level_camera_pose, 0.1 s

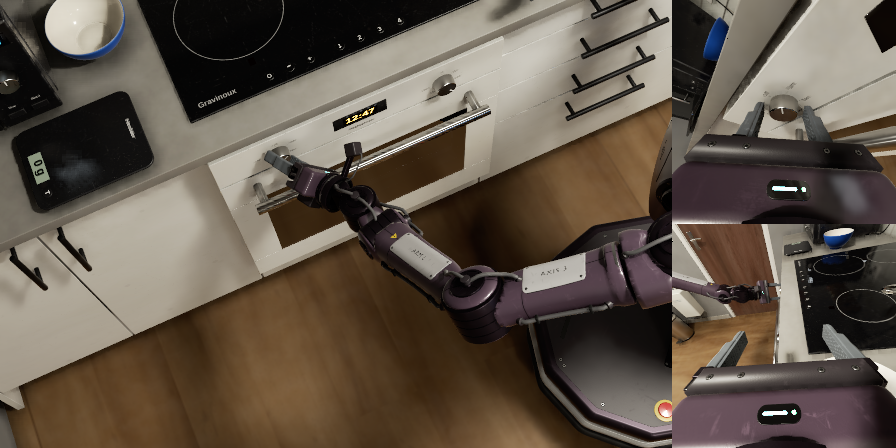R 177 1478 1077, -83 37 -43, -43 8 90, 110. L -254 1682 828, -72 29 63, 53 82 23, 56. Camera 2500, -8 92 38, 100 9 0
R544869519417537457457508590110 L437920457428529563553582523056

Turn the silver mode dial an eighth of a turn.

L436920457428529563553582523065
